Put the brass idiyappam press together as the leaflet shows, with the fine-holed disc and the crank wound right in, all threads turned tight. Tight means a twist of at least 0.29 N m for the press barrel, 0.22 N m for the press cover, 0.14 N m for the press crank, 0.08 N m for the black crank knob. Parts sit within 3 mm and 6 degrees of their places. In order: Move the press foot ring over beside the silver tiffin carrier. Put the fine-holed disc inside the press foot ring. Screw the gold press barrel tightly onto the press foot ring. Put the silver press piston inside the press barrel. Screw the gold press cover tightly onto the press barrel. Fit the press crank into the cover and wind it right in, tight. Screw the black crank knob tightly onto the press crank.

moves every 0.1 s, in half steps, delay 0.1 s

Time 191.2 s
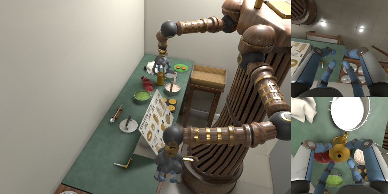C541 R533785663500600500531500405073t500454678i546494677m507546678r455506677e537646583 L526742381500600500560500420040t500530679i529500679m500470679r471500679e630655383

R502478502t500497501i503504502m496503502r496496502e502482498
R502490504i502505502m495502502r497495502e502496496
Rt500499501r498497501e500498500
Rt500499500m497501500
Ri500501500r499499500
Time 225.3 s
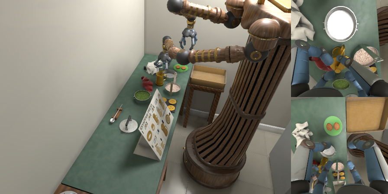C541 R596741711500600500539500408083t500449679i551500679m500551679r449500679e549624631 L543780669499600499600501510014t500499678i535500632m500466632r466500632e564693568

L480502414498504498500e475512424
L455502435498504498500e483502451
L443502461e491494480
L448502484498504500500t500499499e497490504
L460498496e500488514
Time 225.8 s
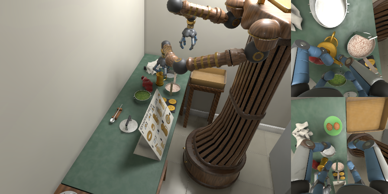C541 R596741711500600500539500408083t500449679i551500679m500551679r449500679e549624632 L537781651500600500600500507016t500502680i535500632m500466632r466500632e557696550

L478498501500504500500t500498499
L488498502
Lt500498499
L500496498t500498499
hold
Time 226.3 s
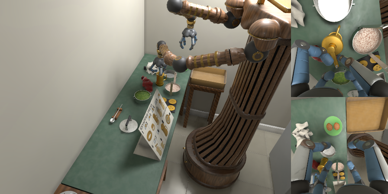C541 R596741711500600500539500408083t500449679i551500679m500551679r449500679e549624632 L530782652500600500600500504015t500500679i535500632m500466632r466500632e557694552

hold
L502472500
L503446505
L510442528
L519454549e508468554
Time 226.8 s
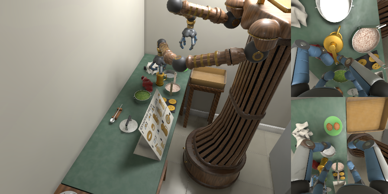C541 R596741711500600500539500408083t500449679i551500679m500551679r449500679e549624632 L530776652500600500600500504014t500499678i535500632m500466632r466500632e556692552

L521468550t500501501
L515478537
L510492516
L504496501
hold
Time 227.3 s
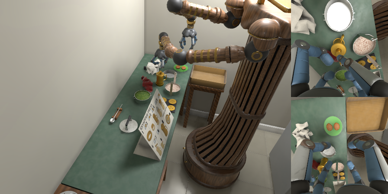C541 R596741711500600500539500408083t500449679i551500679m500551679r449500679e549624632 L534769663500600499600500504015t500500679i535500632m500466632r466500632e558687562

hold
Lt500501500i500500501r500500501
Lt500516506i504500514m500496513r496500513
Lt500552512i524500537m500476537r476500537
Lt500580508i555500546m500445546r445500546
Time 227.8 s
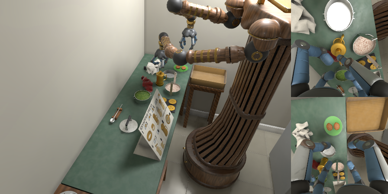C541 R596741711500600500539500408083t500449679i551500679m500551679r449500679e549624632 L534768663500600500600500504018t500503680i535500635m500465635r465500635e558687562

Lt500589495i569500532m500431532r431500532
Lt500559490
Lt500533489i527500499m500472499r472500499
hold
Li503500499
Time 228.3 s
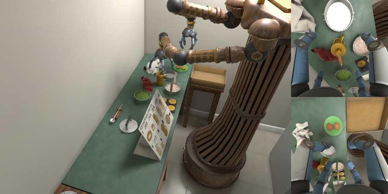C541 R596741711500600500539500408083t500449679i551500679m500551679r449500679e549624631 L534768663500600500600500504191t500604681i607500680m500394679r394500679e558687562

hold
Lt500489502i492500502m500508502r508500502
Lt500470507i481500505m500519505r519500505
Lt500470507i481500505m500519505r519500505
Lt500470505i481500504m500519504r519500504
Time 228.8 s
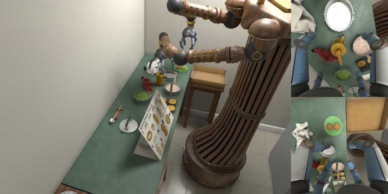C541 R596741711500600500539500408083t500449679i551500679m500551679r449500679e549624632 L534769663500600500600500504181t500598681i602500681m500397681r397500681e558687562

Lt500470502i481500503m500519503r519500503
Lt500470500i481500502m500519502r519500502
Lt500470497i481500501m500519501r519500501
Lt500477495i485500500m500519500r516500500
Lt500482494i488500499m500519499r512500499
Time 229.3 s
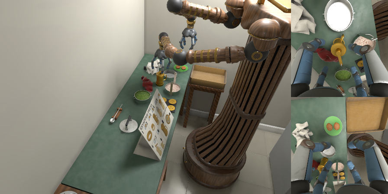C541 R596741711500600500539500408083t500449679i551500679m500551679r449500679e549624632 L534769663500600500600500504103t500549686i573500685m500427686r426500686e558687562

Lt500489495i491500498m500519498r509500498
Li493500498m500518497r507500498
Li494500498m500516498r506500498
Li494500498m500514498r506500498
L498506498500510500500i495500498m500511499r505500498
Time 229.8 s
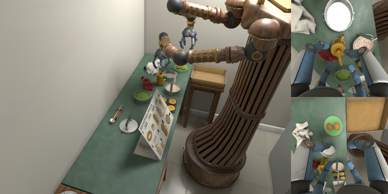C541 R596741711500600500539500408083t500449679i551500679m500551679r449500679e549624632 L534769663500600500600500504057t500530679i559500683m500454683r441500683e558687562

L494522497500524500500i496500498m500511498r504500498
L495532495500526500500i496500498m500511498r504500498
L499534496500514500500i496500498m500511497r504500498
L501528496i497500498
L502522498r502500499
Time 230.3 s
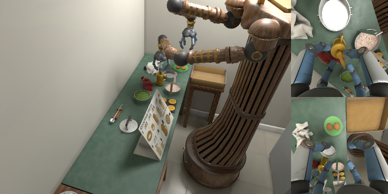C541 R596741711500600500539500408083t500449679i551500679m500551679r449500679e549624632 L532775663500600499599499489040t500530679i552500680m500470680r448500680e560690563

L501514496
L503508496
hold
hold
hold
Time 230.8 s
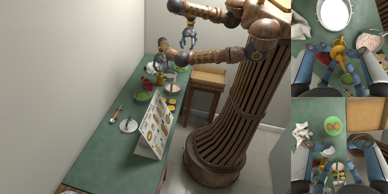C541 R596741711500600500539500408083t500449679i551500679m500551679r449500679e549624631 L532779662500600499599500489036t500530679i550500679m500474679r450500679e561692563

L502498498t500489500m500507500
Lt500488499m500513494
Lt500488499m500514493
Lt500485495m500514492
Lt500485495m499513492
Lt500487496m499513492
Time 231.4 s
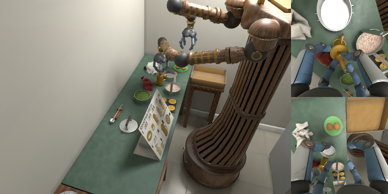C541 R596741711500600500539500408083t500449679i551500679m500551679r449500679e549624631 L532779663500600499599500489016t500518679i550500679m500482676r450500679e561692564

Lt500487497
Lt500485495
Lt500484493
Lm500510495
hold
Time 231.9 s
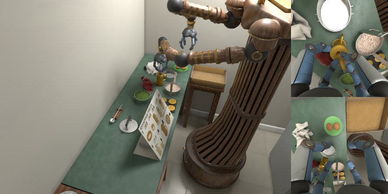C541 R596741711500600500539500408083t500449679i551500679m500551679r449500679e549624632 L533778663500600499599500489012t500515681i550500679m499483675r450500679e561691563

hold
L500506498
L500512498
L501518496500516500500
L501520496500540500500
L501522496500556500500
L501524496500564500500
L501524496500564498500
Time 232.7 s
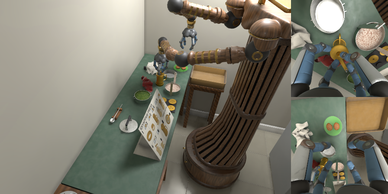C541 R596741711500600500539500408083t500449679i551500679m500551679r449500679e549624632 L533779663499600500594500465012t500515681i550500679m497484674r450500679e561691564

L501524496498564498500
L501524496498564500500
L501524496500564500500r501499499
L501522496500564500500
L500522498498564500500
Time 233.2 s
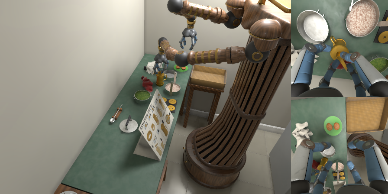C541 R596741711500600500539500408083t500449679i551500679m500551679r449500679e549624632 L533779663500600500557500418012t500516682i550500679m497484673r450501679e560691563

L500524498498564500500
L500524498500564498500
L500522498500550498500r500498501
L502522500498526500500r500496501
Lm502506498r500493501
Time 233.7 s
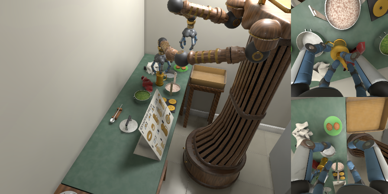C541 R596741711500600500539500408083t500449679i551500679m500551679r449500679e548624632 L532779662500600500509500400012t500516682i550500679m496484673r450502678e560690563

Lr501491501
Lr501489500
L506522499r502490499
hold
L507524497
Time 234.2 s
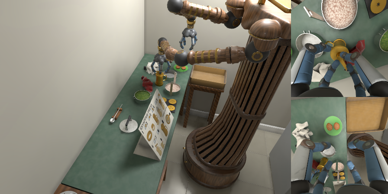C541 R596741711500600500539500408083t500449679i551500679m500551679r449500679e548624632 L532779662499600500503500400012t500515682i550500679m496484673r450499679e560690564

L507524497500508498500
L508524497500524498500
L508524499498528498500
L508524499498518498500
L508524499
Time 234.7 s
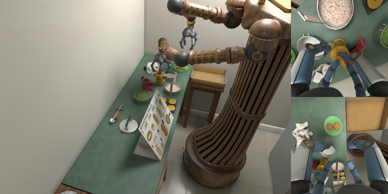C541 R596741711500600500539500408083t500449679i551500679m500551679r449500679e549624632 L532780662499600501491501400012t500515681i550500679m496483673r450499679e560690563

hold
hold
L504500499498496498500t500492496m501504499r500501500
L508500499498490498500t500499500m500501500r500501500
L508502499498488498500t500502500i501500500m500500499r499502500
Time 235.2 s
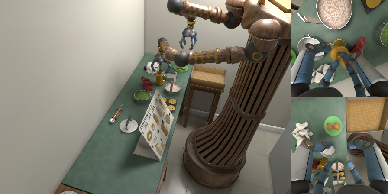C541 R596741711500600500539500408083t500449679i551500679m500551679r449500679e549624632 L532779662499600501492500400012t500514681i550500679m496482674r450498679e560690562

L508500499498488498500t500502500i502500500m500498500r498500500
Lt500502499i503500500m501497500r497499500
L505494497500498500500t500502500i504500500m501496501r496500500
L503476496t500510499i508500500m502488503r492500500
L501458496t500519499i512500500m503480504r488501500
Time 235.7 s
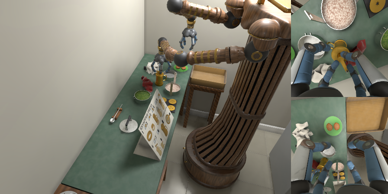C541 R596741711500600500539500408083t500449679i551500679m500551679r449500679e549624632 L533779662500600500499500400019t500519681i553500679m496480673r447499679e560690563

L500446498t500530500i516500500m503475505r484501500
L502444498t500523498i515500500m502478503r485501500e490470499
L504456499t500514498i509500500r491500500
L502470498i502500500m501493501r498500500
L503486496i498500500r502500500
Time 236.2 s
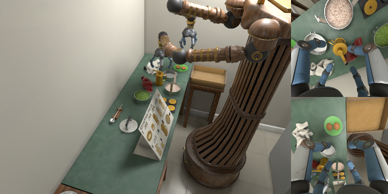C541 R596741711500600500539500408083t500449679i551500679m500551679r449500679e549624632 L532766662500600500499500400077t500549679i571500679m499452679r429500679e557684561

L503492496i496500500r504500500
L502496498i495500500r505500500
Li495500500r505500500
Li495500500r505500500
Li495500500r505500500
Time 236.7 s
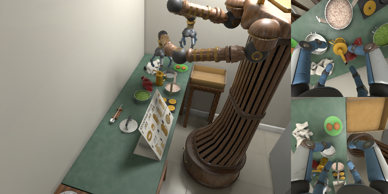C541 R596741711500600500539500408083t500449679i551500679m500551679r449500679e549624631 L532765662500600500499500400080t500550679i566500679m500451679r434500679e557684561

Li495500500r505500500
Li495500500r505500500
Li495500500r505500500
Li495500500r505500500
Li495500500r505500500
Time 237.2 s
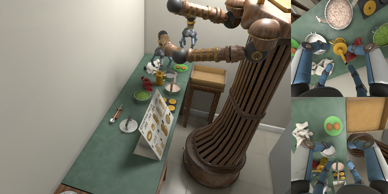C541 R596741711500600500539500408083t500449679i551500679m500551679r449500679e549624632 L532765662500600500499500400080t500550679i559500679m500451679r441500679e557684561

R492504499500492500500t500504500i495500500m500495500r504500500 L504496486i495500500r505500500
R467514503500470500500t500510500i490500500m500490500r510500500 L509492463i495500500r505500500
R438526509500446500500t500512500i488500500m500488500r511500500 L514488433i495500500r505500500
R412536510500426500500t500512500i487500500m500488500r512500500e495534479 L518482402r505500500e472508403
R399542512500414502500t500502500i496500499m500496499r503500500e495538481 L521478382e472506385
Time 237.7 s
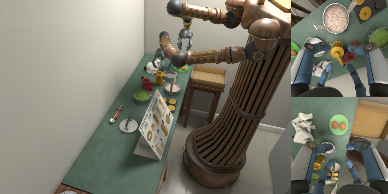C541 R586746713501600499564499423064t500459679i542500679m500542679r458500679e548628629 L534763652500600500499500400080t500550679i552500679m500450679r448500679e554685552

R399542516502410502500t500511496i483500493m500483493r516500494e494544485 L522476376e479506380
R401542516502410502500t500503500i496500500m500496500r503500500e493548491 L524476374i499500500e489510383
R399542516500412502500t500504499i494500498m500494498r507500498e494546497 L526474374e495504380
R398544518500412502500t500512495i482500492m500483492r518500492e493548503 L526476374e501502383
R398544518501410504500t500500501i503500502m500502502r499500502e495550507 L524476376e508500386
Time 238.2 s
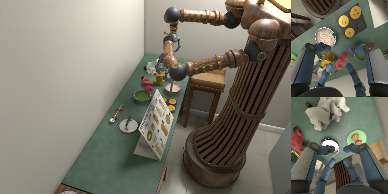C541 R560757717501600499599499488046t500467678i531500677m500532677r467500677e546639626 L539757622499600501499501400080t500550679i550500679m500451679r451500679e549687518

R397542515501410504500t500506498i492500497m500492497r508500497e496548512 L522476374e515496385
R397542515502412502500t500493504i513500506m500512506r489500506e496552516 L522476374
R399544516502412502500i508500503e496550528 L524476374
R398544518499410504500e499550534 L524476374
R398542518499410504500e499554538 L524476374
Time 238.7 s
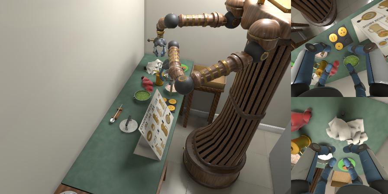C541 R532769722502600499574499567042t500469678i530500677m500530677r470500677e545651630 L545751589499600501499501400080t500550679i550500679m500451679r451500679e554686485

R398540520501412504500e502548543 L524474374
R398544518501412504500e502556555 L526480374
R394538519501410504500e507554564 L522474374
R404546519500414502500e514562573 L523478380
R415550516499422504500e519564576 L519478394
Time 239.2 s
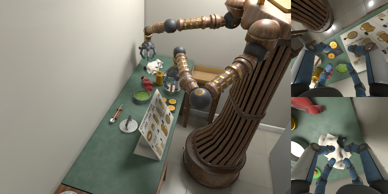C541 R500783727502600500490501600048t500467679i534500679m500534678r467500679e546665643 L552744552499600501499501400080t500550679i550500679m500451679r451500679e570683453

R437554513499438504500e522562572 L516484415
R471544508501464504500e516544545 L510490443
R493532505501486504500 L507494467
R502516502501496504500 L505496482
R504506501
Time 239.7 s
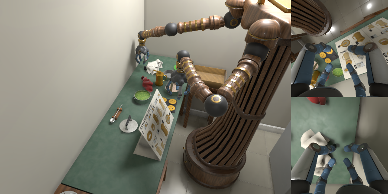C541 R489795729501600500453501588048t500467679i534500679m500534679r467500679e550678657 L555741535500600500498500400080t500550679i550500679m500451679r451500679e585679436

R502500500500500502500 L502498498
hold
hold
hold
hold
hold
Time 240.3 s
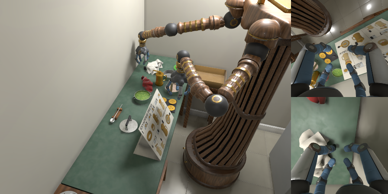C541 R489795729500600500453500588048t500467679i534500679m500534679r467500679e550679657 L555741534500600500499500400080t500550679i550500679m500451679r451500679e585679435

R503494496 L502500500
hold
hold
hold
R502516500t500497500i502500500m500502500r497500500
R500534502
